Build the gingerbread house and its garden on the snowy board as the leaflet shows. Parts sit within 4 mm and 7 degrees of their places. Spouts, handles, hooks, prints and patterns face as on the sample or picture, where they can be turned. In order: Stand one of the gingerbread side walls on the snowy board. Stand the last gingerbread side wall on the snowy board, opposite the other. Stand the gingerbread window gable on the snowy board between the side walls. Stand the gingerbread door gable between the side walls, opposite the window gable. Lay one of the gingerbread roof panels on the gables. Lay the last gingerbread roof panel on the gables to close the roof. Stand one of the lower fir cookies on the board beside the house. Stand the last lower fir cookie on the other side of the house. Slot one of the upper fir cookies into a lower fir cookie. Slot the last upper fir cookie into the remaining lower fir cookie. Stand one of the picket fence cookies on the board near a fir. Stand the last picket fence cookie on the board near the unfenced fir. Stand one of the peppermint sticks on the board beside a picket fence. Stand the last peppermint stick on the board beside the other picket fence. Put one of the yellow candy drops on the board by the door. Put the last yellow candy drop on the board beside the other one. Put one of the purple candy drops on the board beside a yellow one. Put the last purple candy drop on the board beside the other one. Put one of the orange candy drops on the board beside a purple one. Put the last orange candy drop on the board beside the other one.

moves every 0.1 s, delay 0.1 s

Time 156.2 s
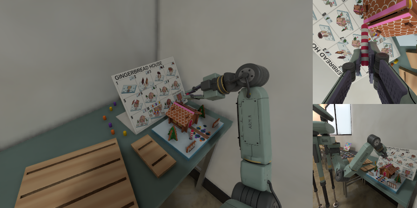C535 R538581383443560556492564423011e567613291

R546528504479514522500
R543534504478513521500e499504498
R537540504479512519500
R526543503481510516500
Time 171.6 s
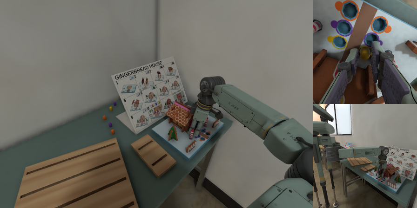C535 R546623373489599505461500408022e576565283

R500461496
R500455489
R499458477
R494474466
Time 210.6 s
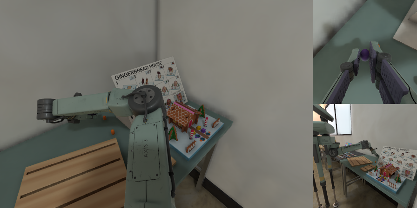C535 R418616393519566572597500475015e495559334

R491518477
R496519490
R498515496
R500508499
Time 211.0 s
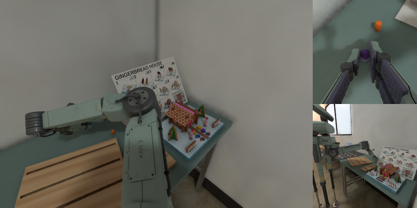C535 R414623384519567572597500474015e491561334

hold
hold
hold
R499502501
R498504501
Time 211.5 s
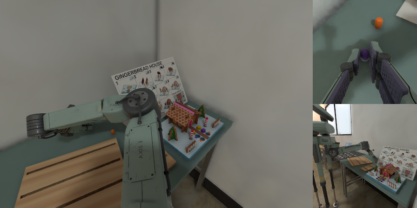C535 R414624384519567572597500475015e491562334

R499506500
R500506500
R500505500
hold
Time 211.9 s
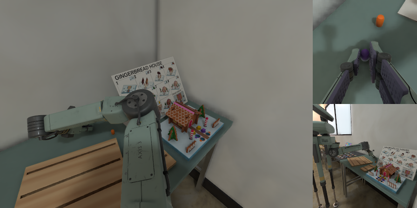C535 R414626384519567572597500475015e490563334

R500501500
hold
hold
R500501500500500500516
hold
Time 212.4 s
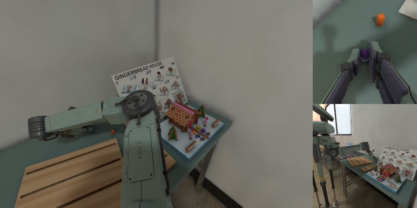C535 R414627384519567572597500475016e490564334

hold
hold
R500500500
hold
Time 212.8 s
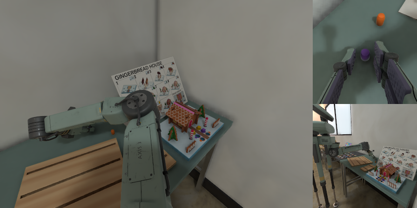C535 R414627384519567572597500475032e490564334

R500496500
R500489500
R500483500498501502500
R500480500495503506500
R501484502489508511500
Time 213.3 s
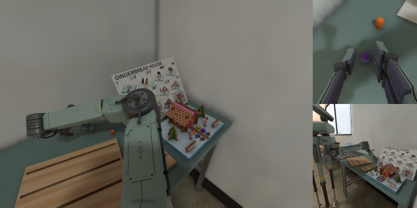C535 R414623384519568571597501474032e491562334

R501492504482514515500
R501498504478517518500
R501500504477519518500
R501499503478520515500
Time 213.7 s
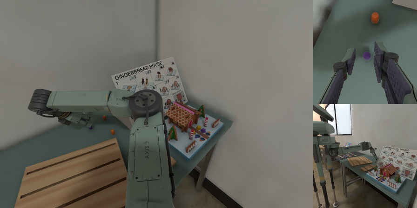C535 R414618385513586550589512455032e494564335

R500499503477521513500
R501500503477520511500
R501500503479518508500
R501502502485513505500
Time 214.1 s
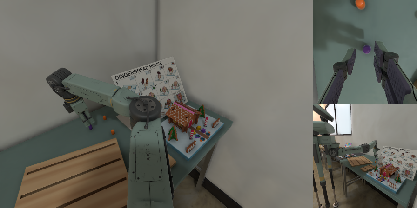C535 R415618387504599515568508427032e491570336

R500505501493506502500
R500506501498502501500
hold
hold
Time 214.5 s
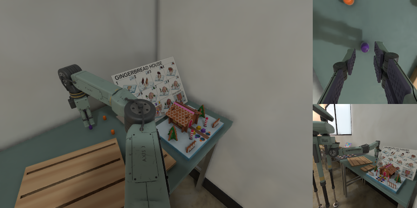C535 R415620387500600499558500419032e488572336

hold
R501505499
R501510499
R501513500
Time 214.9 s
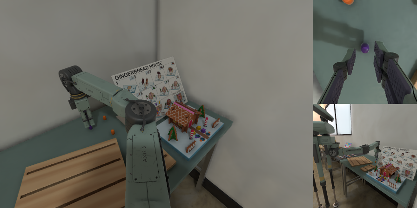C535 R415621387500600500558500419032e488573336

R500513500
R500510500
R500507500
hold
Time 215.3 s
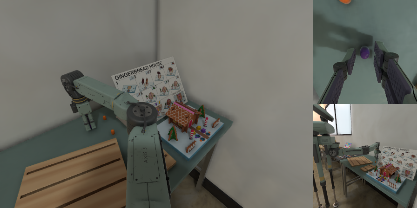C535 R415626387500600500558500419032e489575336

R500501500
hold
hold
R500500500501500500478
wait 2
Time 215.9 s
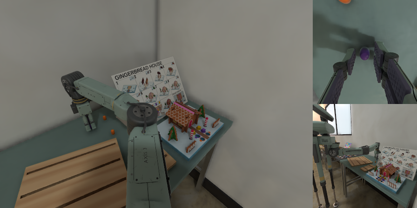C535 R415627387500600500558500419032e489576336

hold
hold
hold
hold
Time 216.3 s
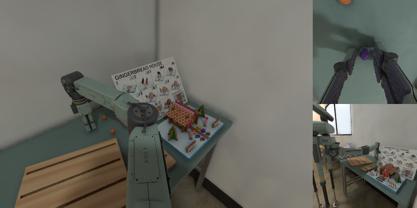C535 R415627387500600501558501419028e489576336

hold
hold
hold
R500496500
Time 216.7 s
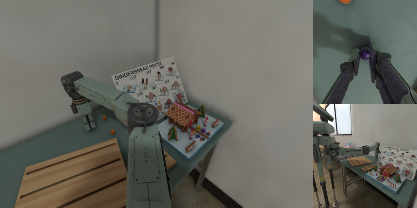C535 R415627387500600501558501419016e489576336

R500488500
R506477497500502500500
R517468492499504499500
R531466487499505500500
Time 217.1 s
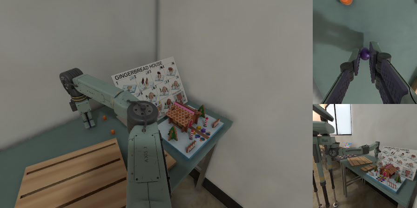C535 R416621387500600501557501418015e490573336

R542473483500506500500e547484497
R549482481500507500500e554482493
R552489480499507500500e557488489
R553493480498507500500e555492486
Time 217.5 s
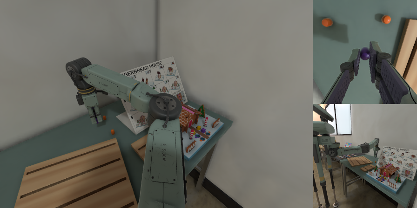C535 R432609380500600502550502413015e509565334

R553494481498508499500e551483481
R553493482499508499500e550483477
R555492483499509500500
R555489486499509500500
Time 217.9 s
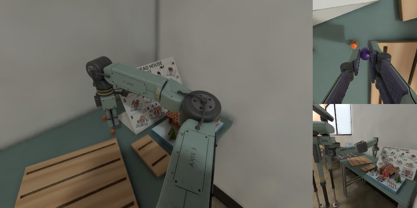C535 R455606371500600501540501408015e532560326

R553484492499509500500
R551478497499509500500
R550475502499509499500
R550475505499509499500
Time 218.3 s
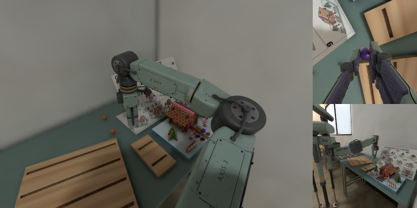C535 R478599367500600501527501404015e550557314

R551477505500510499500
R553479505500510500500e520496478
R553483503500509500500
R556487503500509500500
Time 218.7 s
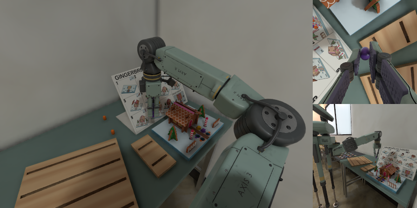C535 R500589369500600501513501401015e558553305

R556492501500509499500e517491474
R555499500500508499500e515488473
R555505500500508499500
R552515500500508500500
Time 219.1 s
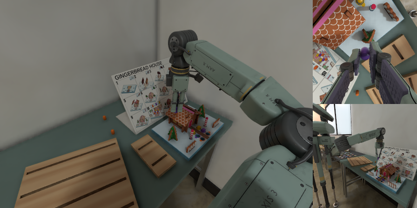C535 R524586369500600500500500400015e566550293

R548527499500508500500
R539537499500507500500
R529545500500506499500
R519548500500506499500
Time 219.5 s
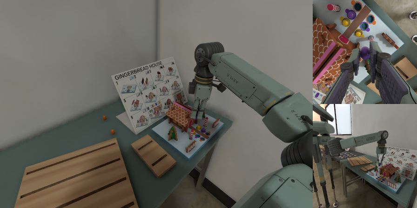C535 R545596369499600500488500401015e573556285

R510546500500505500500
R504536500501503500500
R501524500
R500513499500501500500
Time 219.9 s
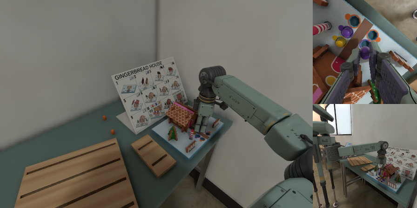C535 R550615369500600500481500402015e576564283

hold
R500501500
hold
hold
R500502501
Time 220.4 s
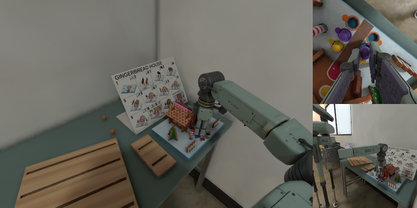C535 R550619369500600500480500402015e577566283

R500505501
R499507500
R499507500
R500506500
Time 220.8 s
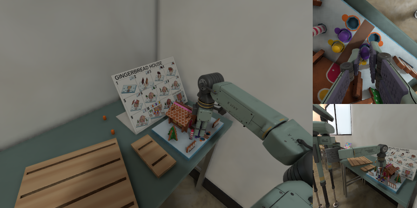C535 R550620369500600500480500402015e577567283

R500506500
R500506500
R500505500
hold
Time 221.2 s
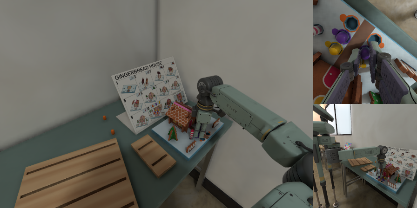C535 R550623369500600500480500402015e577568283

hold
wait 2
R500501500500500500516
hold
hold
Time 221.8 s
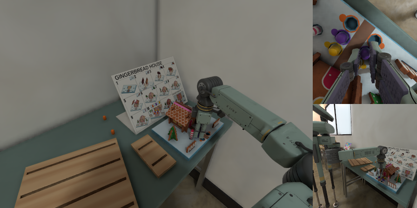C535 R550624369500600500480500402016e577568283

hold
hold
hold
R500496500
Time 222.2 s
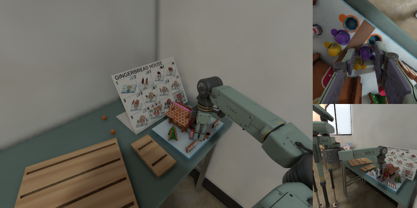C535 R550624369500600500480500402031e577568283

R500488500
R501475499
R502460497e497484500
R506452491
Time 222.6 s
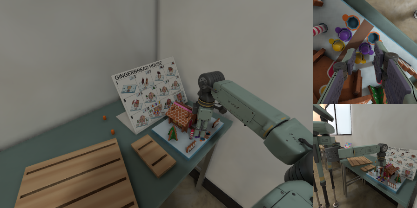C535 R550616369500600500481500402031e577566283

R512453482
R512463474500499500500
R507476469500498500500
R491487475499498500500
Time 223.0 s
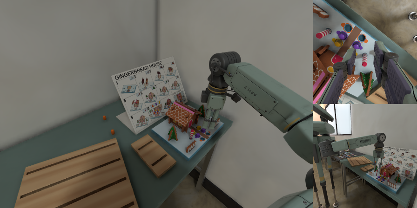C535 R554598360500600501481501402031e578557276

R468490489499498500500
R451492501499497500500
R444494507499496500500
R445497510500496500500e486495530
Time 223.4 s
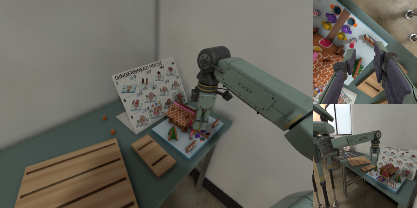C535 R540594356500600500485500401031e577553274

R445499511500496500500
R445501512500496501500
R445502512500496501500
R446502512500496501500
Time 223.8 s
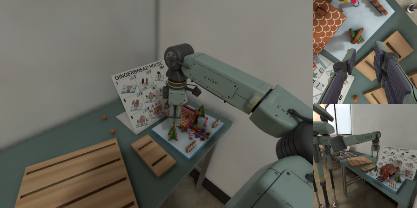C535 R516594361501600500491500400031e570551288

R445503512500496500500
R446504512500496500500
R444505513500496501500e468502534
R445507514501496501500e466503533
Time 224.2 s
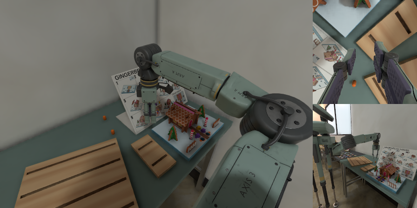C535 R492595367501600500497500400031e558548303

R446510513501496500500e465504531
R446512512500496500500
R446515513500496501500
R450520513501496501500
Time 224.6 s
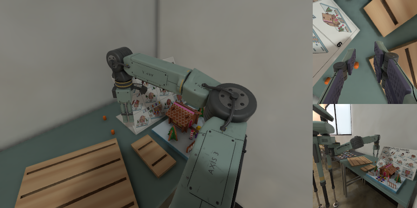C535 R468600372501600499503499400031e542550317

R453525511501497500500
R461530509501497500500
R471535507
R485531505501498501500
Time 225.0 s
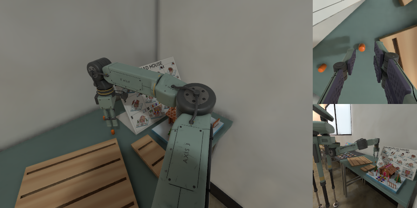C535 R449611377501600500508500400031e525555327

R494523502
R499513501
hold
hold
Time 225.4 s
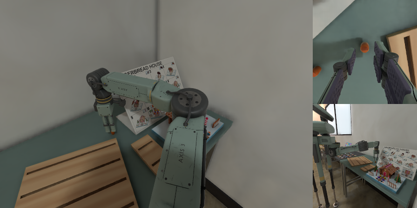C535 R446620378500600500510500400031e523560330

hold
R501505500
R501510500
R501513501
R500512501
